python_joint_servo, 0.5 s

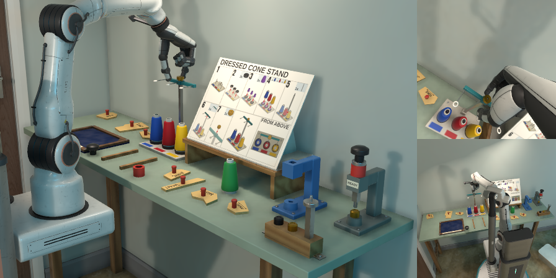R joints -21 5 87 -32 64 8, 638 199 1078, -1 0 -100, 100 2 -1, 25, tips 21 35 176, 22 101 178, 9 61 106, -14 57 94, -30 56 84. Torso joints 376. Base. Camera -619 -1505 1490, 61 74 -30, 77 -64 0
arm.servo_j([-0.373, 0.079, 1.525, -0.560, 1.110, 0.145])
arm.gripper.move(0.025)
arm.move_thumb(0.021, 0.035, 0.176)
arm.move_index(0.022, 0.101, 0.178)
arm.move_middle(0.009, 0.061, 0.106)
arm.move_ring(-0.014, 0.057, 0.094)
arm.move_little(-0.030, 0.056, 0.084)
torso.move(0.376)
base.move(0.000, 0.000, 0.000)

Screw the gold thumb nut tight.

arm.servo_j([-0.377, 0.080, 1.523, -0.566, 1.114, 0.148])
arm.gripper.move(0.010)
arm.move_thumb(0.021, 0.033, 0.176)
arm.move_index(0.022, 0.090, 0.177)
arm.move_middle(0.009, 0.061, 0.105)
arm.move_ring(-0.014, 0.057, 0.093)
base.move(0.000, 0.000, -0.001)
